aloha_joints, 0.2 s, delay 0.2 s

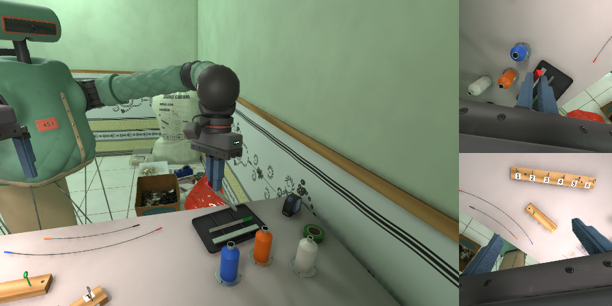R joints -11 122 19 120 120 -80 36, 588 -437 286, 0 0 -100, 0 -100 0, 110. L joints 104 6 -94 69 105 -84 -50, 875 -197 228, 4 -13 -99, -92 39 -9, 9. Torso joints 536. Camera 1034 -612 499, -27 88 -40, 95 32 6
[1.812, 0.108, -1.642, 1.212, 1.826, -1.465, -0.876, 0.08, -0.183, 2.121, 0.337, 2.101, 2.092, -1.397, 0.629, 1.00, 0.536]

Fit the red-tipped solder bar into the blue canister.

[1.781, 0.123, -1.589, 1.172, 1.890, -1.420, -0.876, 0.00, -0.182, 2.119, 0.336, 2.102, 2.091, -1.397, 0.629, 1.00, 0.536]
